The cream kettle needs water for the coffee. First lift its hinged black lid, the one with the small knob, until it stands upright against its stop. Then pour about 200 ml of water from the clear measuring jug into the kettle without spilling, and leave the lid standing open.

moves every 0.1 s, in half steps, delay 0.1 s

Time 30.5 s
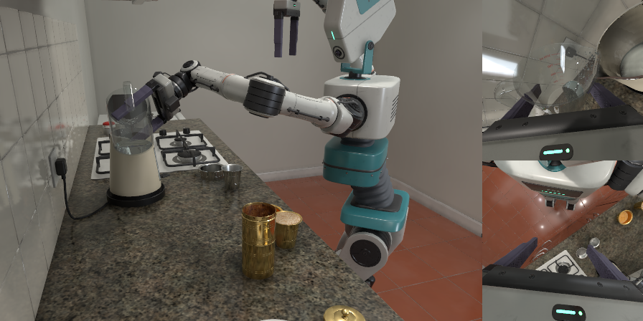C518 R539517589500600500454500411128e595486623 L422560492435550443503577564115e514534474

hold
L502500501
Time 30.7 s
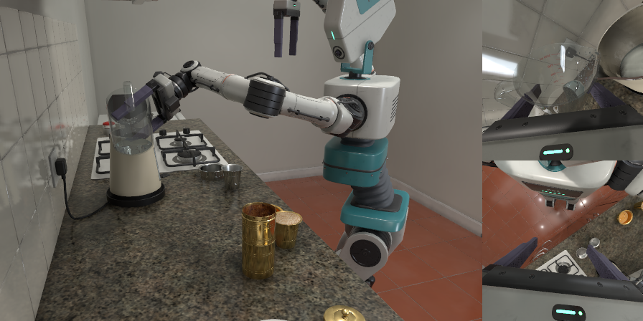C518 R539517589500600500454500411128e595486623 L422560492435550443503577564115e514534474

hold
hold
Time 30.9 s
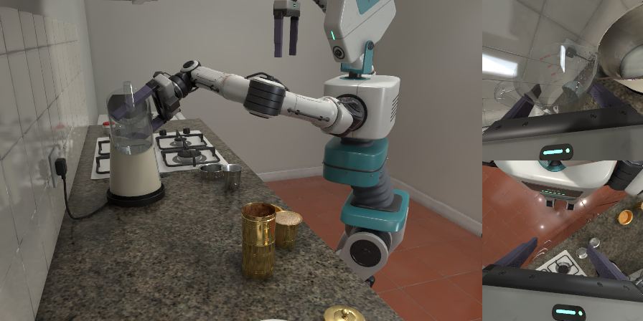C518 R539517589500600500454500411128e595486623 L422561492435550443503577564115e514534474

L501500498502498501500
L501500496506496502500
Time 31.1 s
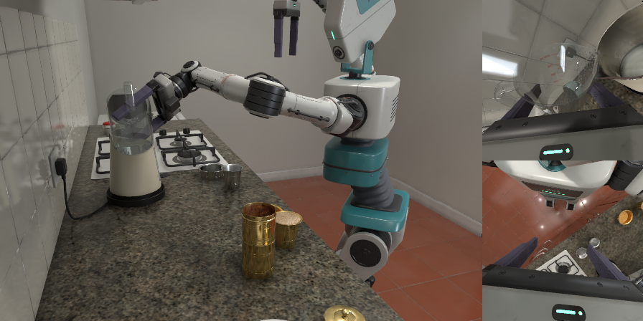C518 R539517589500600500454500411128e595486623 L422561492435550443503577564115e514535474

L504502495508492502500
L507506492511488505500
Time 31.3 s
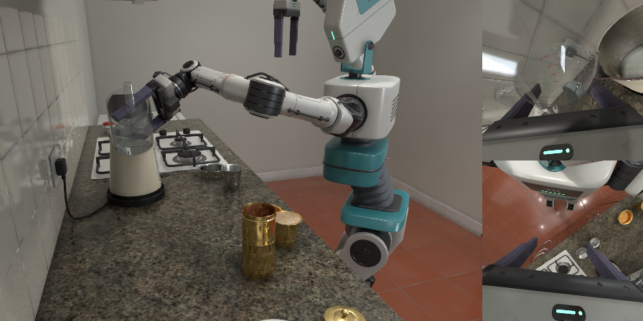C518 R539517589500600500454500411128e595486623 L422561492436551443501575566115e514535474

L510508486514484508500
L512510481516482509500
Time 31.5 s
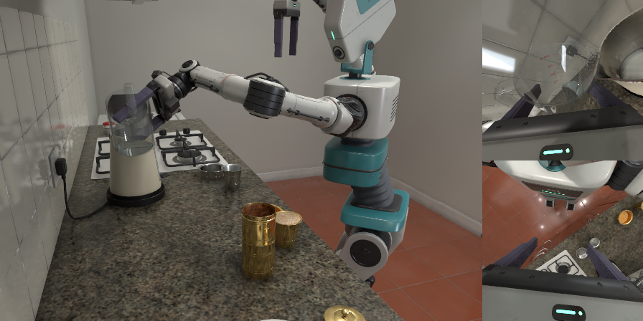C518 R539517589500600500454500411128e595486623 L423562491438552442495572569115e514535473

L513514477520478510500
L513518470522474511500
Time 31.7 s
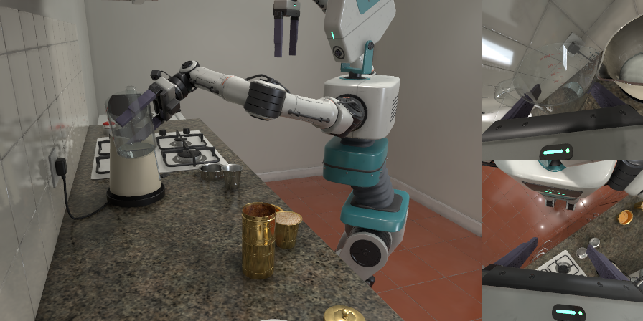C518 R539517589500600500454500411128e595486623 L424563488440554441488567574115e515536472

L515522465521474513500
L516522461519474514500
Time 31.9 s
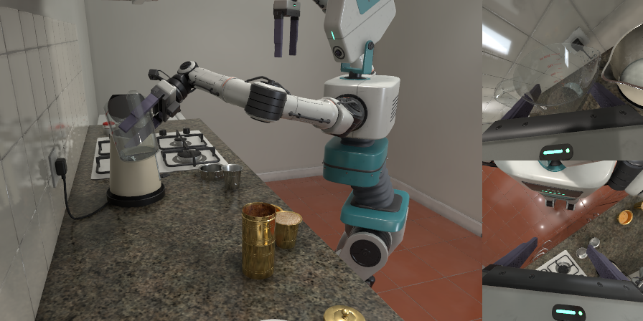C518 R539517589500600500454500411128e595486623 L426565485444557440477559577115e515538471

L516524459518474516500
L516526455518474516500
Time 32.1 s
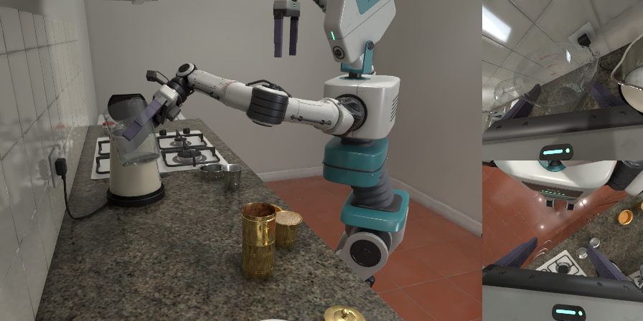C518 R539517589500600500454500411128e595486623 L428568480446558439466552578115e517540468

L517528451518474516500
L515528448518472518500
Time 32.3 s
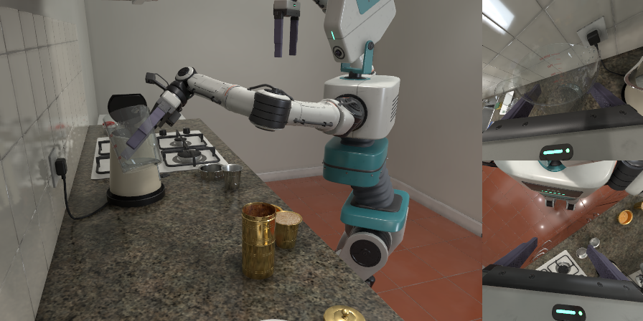C518 R539517589500600500454500411128e595486623 L429571475449559438456544578115e519543466

L516528446516472517500
L516530446515474519500
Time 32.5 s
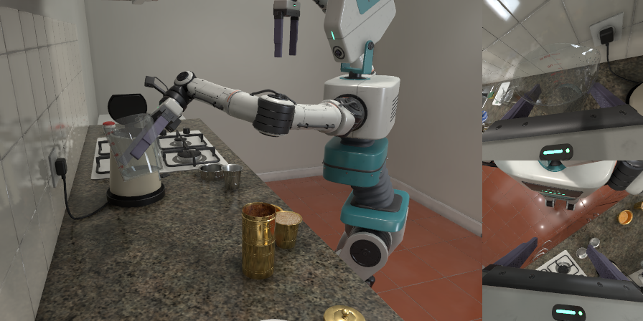C518 R539517589500600500454500411128e595486623 L431575469452560436444535575115e521545463

L515532444513474520500
L515534442513474520500
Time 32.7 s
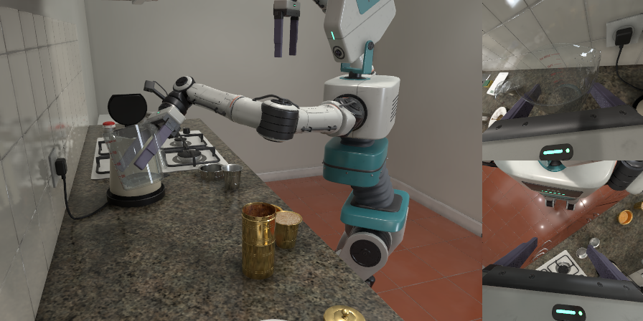C518 R539517589500600500454500411128e595486623 L433578463453560435435526571115e523548460

L515536442513474520500
L518536441511474520500
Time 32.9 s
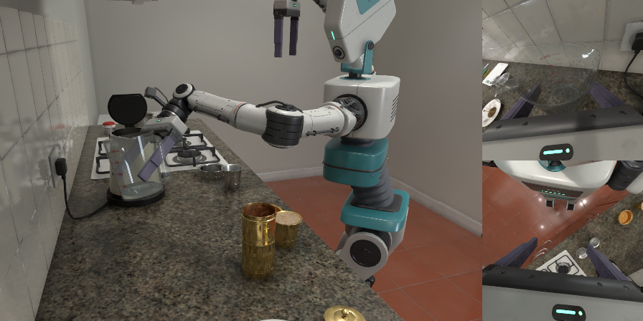C518 R539517589500600500454500411128e595486623 L434582457455560433426518565115e526551458

L518538439508472517500
L519544437506470514500
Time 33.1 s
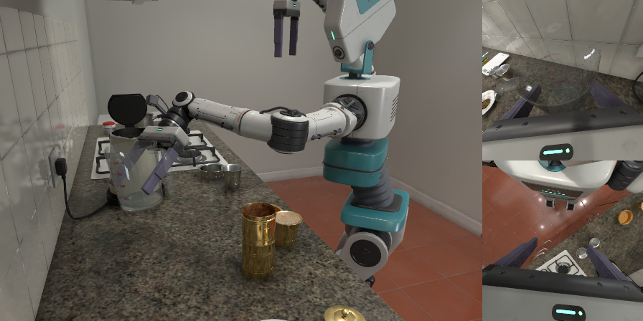C518 R539517589500600500454500411128e595486623 L436586450458559431419509558115e528553456

L516546438503468511500
L518548439502468509500
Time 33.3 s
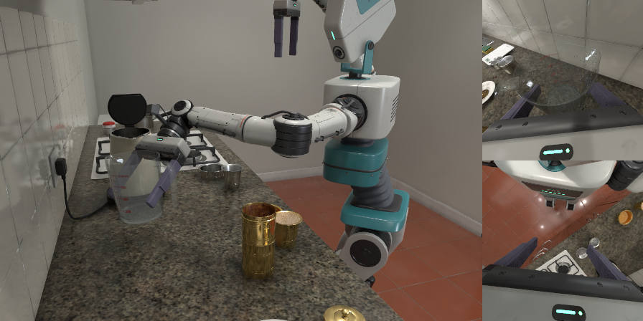C518 R539517589500600500454500411128e596486623 L438591443463558428412504548115e528554456

L519548443501470504500
L519546449501474502500
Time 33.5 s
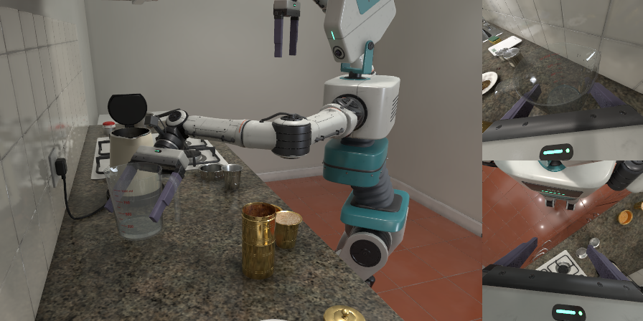C518 R539517589500600500454500411128e596486623 L440597436471558424407501537115e528554456

L514542458502478501500
L512536466500482500500e490494512
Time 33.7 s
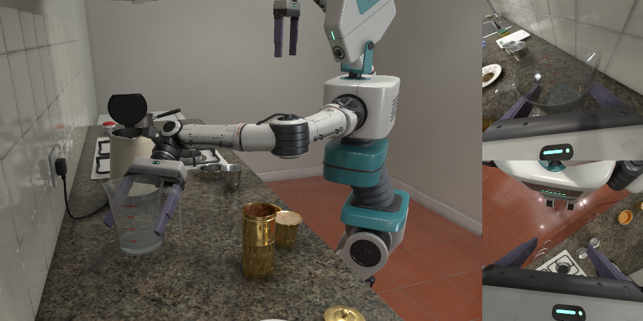C518 R539517589500600500454500411128e596486623 L442602431478558422404500528115e526554457

L509530476500488500500e494496507
L505522483500494500500e497498503
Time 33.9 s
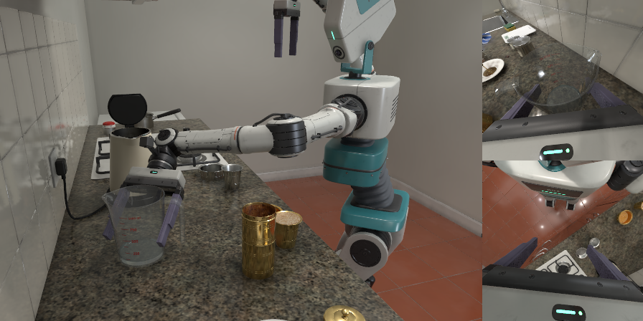C518 R539517589500600500454500411128e596486623 L443606427482558420402500522115e525553458

L505518489
L502510494
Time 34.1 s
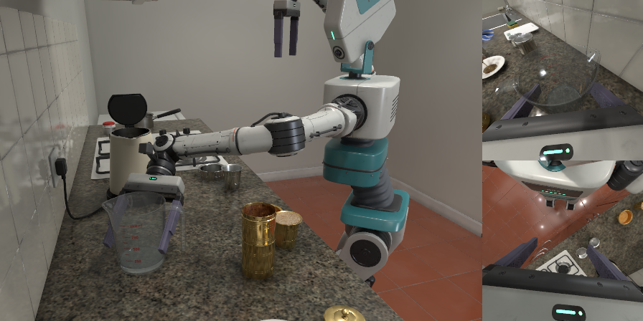C518 R539517589500600500454500411128e596486623 L444608426484558420402500520115e525553458

L501506496
hold
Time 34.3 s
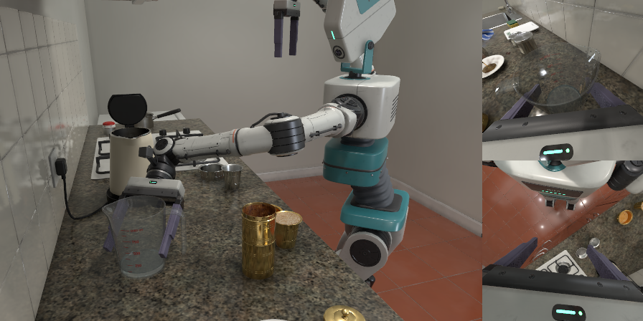C518 R539517589500600500454500411128e596486623 L444609425484558420402500520115e525554458

L502502499
hold
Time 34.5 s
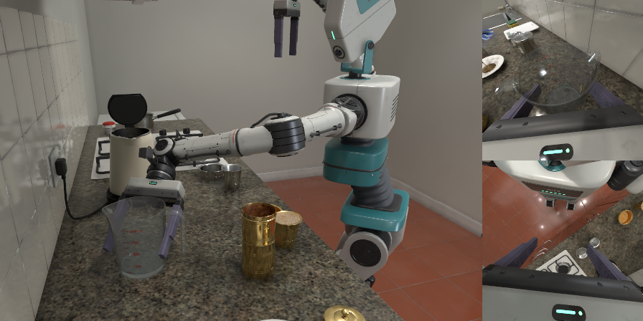C518 R539517589500600500454500411128e596486623 L444609425484558420402500520115e525554458

hold
L501502498502498501513
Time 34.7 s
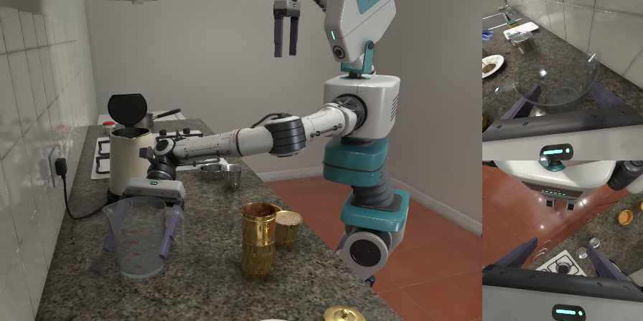C518 R539517589500600500454500411128e596486623 L444610425483558420402500520115e525554458

hold
L500502500501500498500
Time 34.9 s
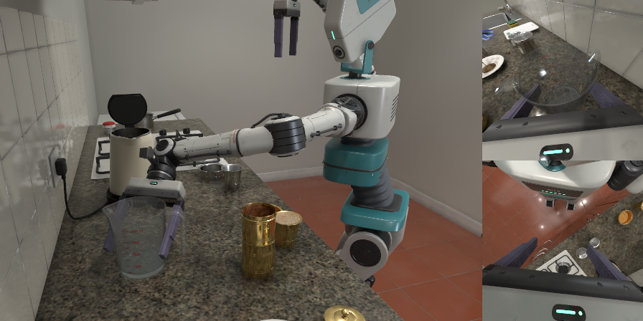C518 R539517589500600500454500411128e596486623 L444609425484558420402499519115e525554458

hold
hold
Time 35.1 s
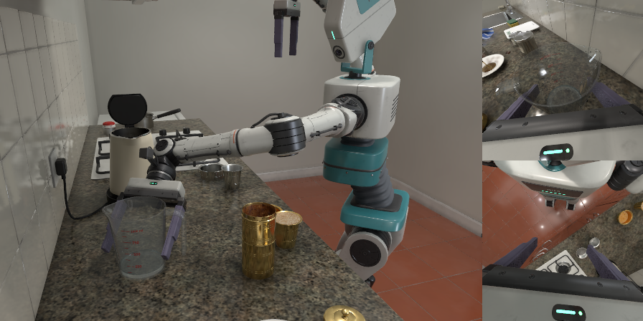C518 R539517589500600500454500411128e596486623 L444610425484558420402500520128e525554458

hold
L500500500
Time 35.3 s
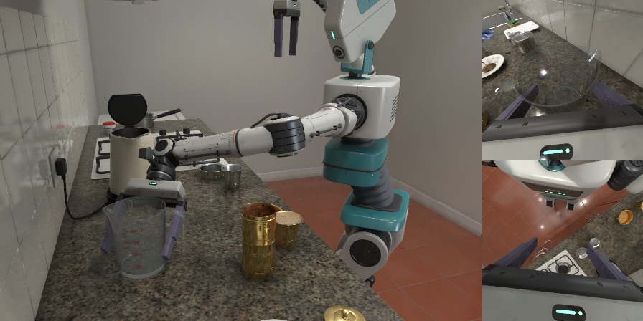C518 R539517589500600500454500411128e596486623 L444610425484558420402500520128e525554458

hold
hold
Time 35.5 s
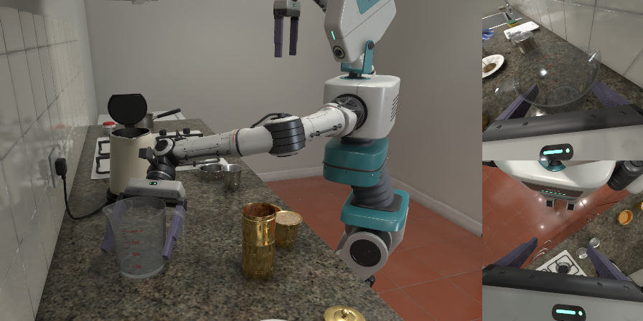C518 R539517589500600500454500411128e596486623 L444610425484558420402500520128e525554458

L501498502
L503496511
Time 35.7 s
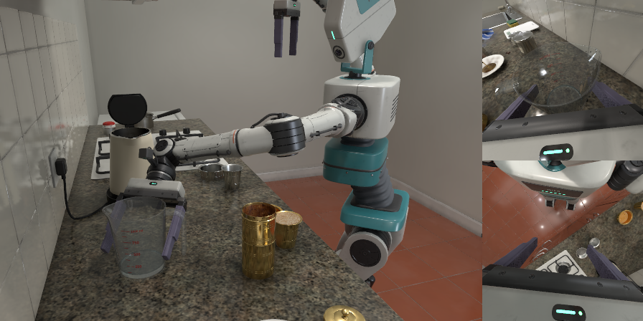C518 R539517589500600500454500411128e596486623 L444610425484558420402500520128e525554458

L504490522
L506484535
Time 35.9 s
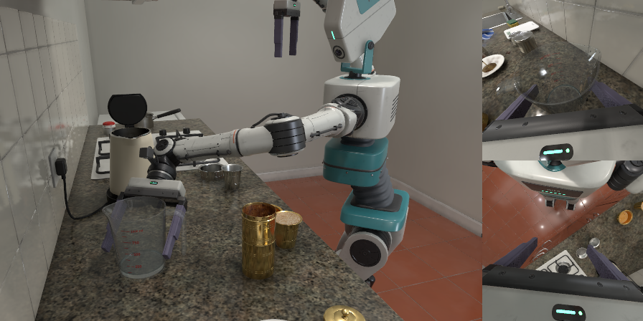C518 R539517589500600500454500411128e596486623 L444609427484558420402500520128e525554458

L510478551
L512472564
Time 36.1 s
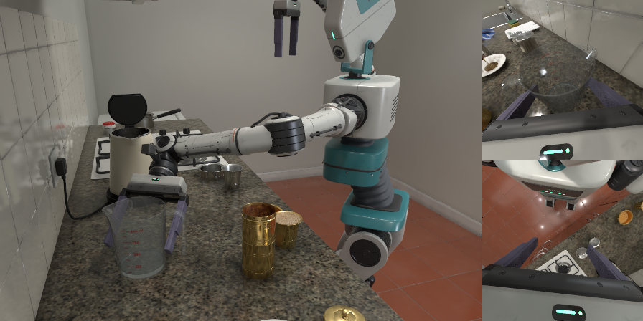C518 R539517589500600500454500411128e596486623 L445607431484558420402500520128e525553458

L515466575
L516466580
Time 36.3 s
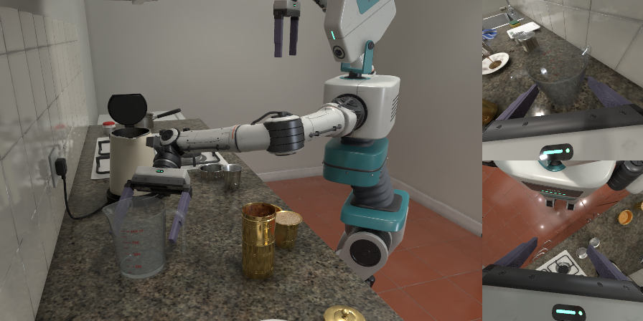C518 R539517589500600500454500411128e596486623 L447604438484558420402500520128e524552459

L515468575
L513474562e485482516
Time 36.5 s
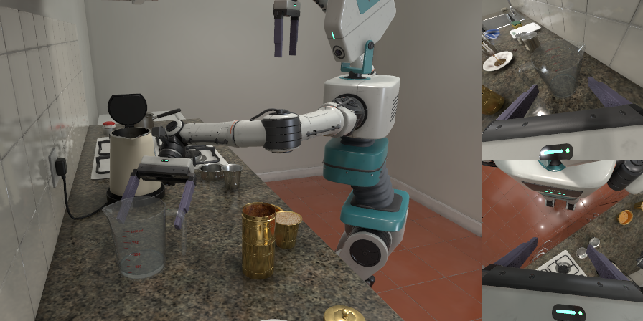C518 R539517589500600500454500411128e596486623 L448600447484558420402500520128e522551461

L508480542e488486513
L506490523e493488508
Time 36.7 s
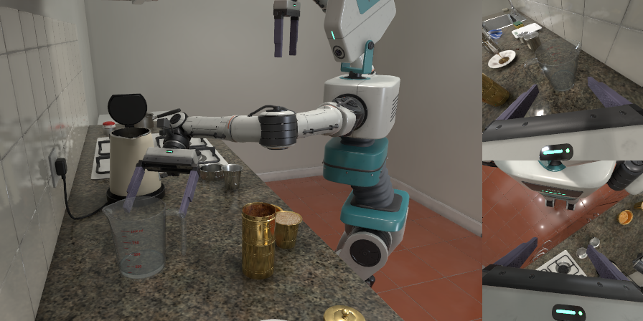C518 R539517589500600500454500411128e596486623 L450597453484558420402500520128e520549463

Le497496503
L499500502
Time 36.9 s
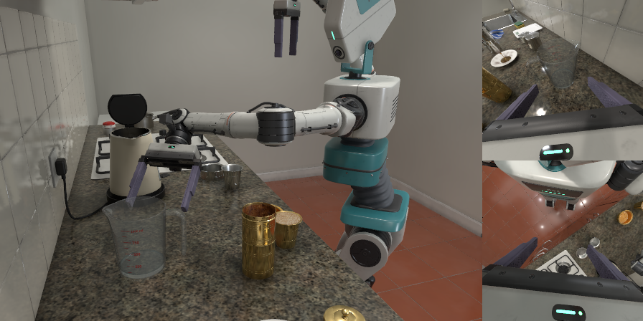C518 R539517589500600500454500411128e595486623 L450597455484558420402500520128e520549463

hold
hold
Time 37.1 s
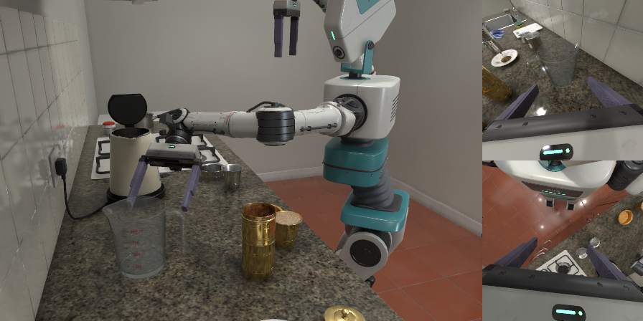C518 R539517589500600500454500411128e595486623 L450597455484558420402500520128e520549463

hold
hold
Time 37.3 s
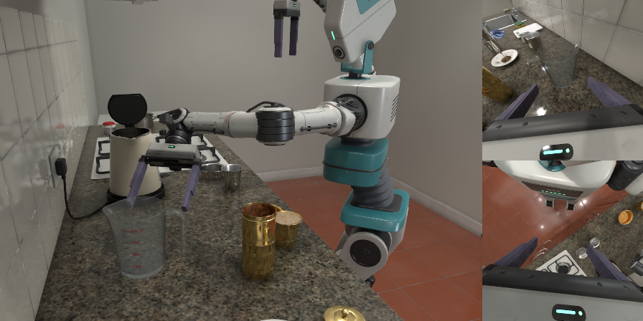C518 R539517589500600500454500411128e596486623 L450597455484558420402500520128e520549463

hold
hold
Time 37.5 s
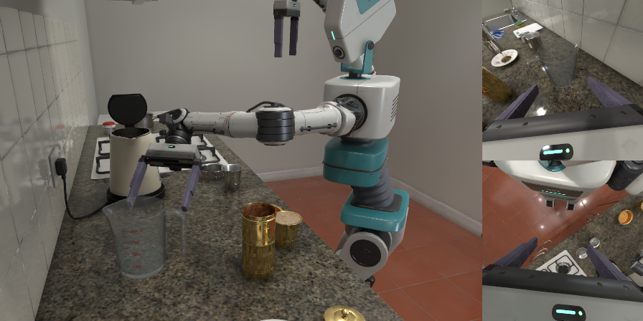C518 R539517589500600500454500411128e596486623 L450597455484558420402500520128e520549463

hold
hold
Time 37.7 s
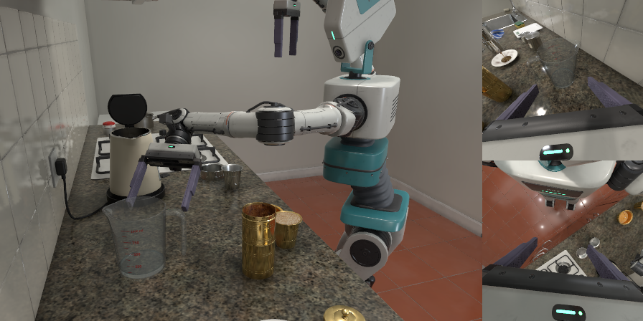C518 R539517589500600500454500411128e596486623 L450597455484558420402500520128e520549463

hold
hold
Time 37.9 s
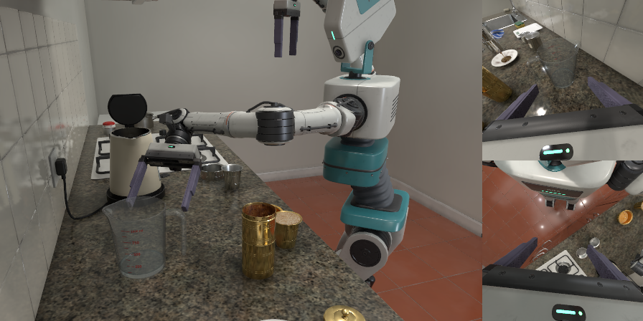C518 R539517589500600500454500411128e596486623 L450597455484558420402500520128e520549463

hold
hold
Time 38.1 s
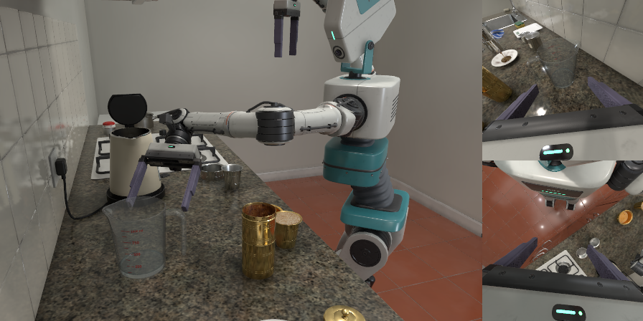C518 R539517589500600500454500411128e596486623 L450597455484558420402500520128e520549463

hold
hold
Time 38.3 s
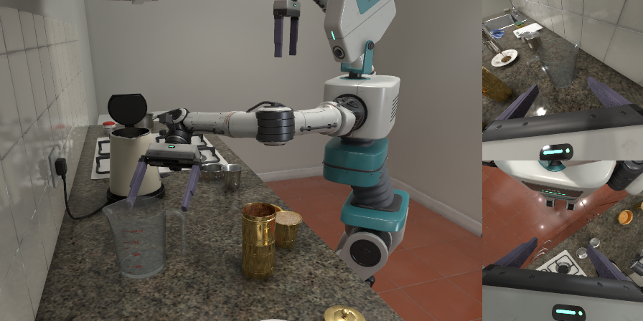C518 R539517589500600500454500411128e596486623 L450597455484558420402500520128e520549463

done
